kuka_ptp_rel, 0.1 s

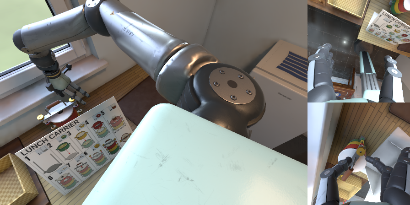R joints 97 24 -120 61 -63 17 -67, 688 -241 1025, 9 4 -99, -95 -30 -10, 34, tips 0 -26 145, 23 101 131, 0 25 147, -23 103 129. L joints 149 32 -124 115 -72 44 -105, 453 177 1317, 0 0 -100, 0 -100 0, 126, tips 0 76 145, 23 -74 147, 0 -74 147, -23 -74 147. Torso joints 879. Base. Head -60 54. Camera 93 -64 1596, 29 -51 -81, -87 -50 0

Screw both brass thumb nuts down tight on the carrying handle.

R: PTP_REL {A1 -0.23, A2 -1.97, A3 -0.20, A4 -1.81, A5 -0.17, A6 0.95, A7 -0.79}
R: GRIP(33.3)
L: PTP_REL {A1 -0.01, A2 -0.06, A3 0.04, A4 -0.01, A5 0.01, A6 0.02, A7 0.06}
SET_base({forward 0.8, left 0.6, turn_left -1.04})
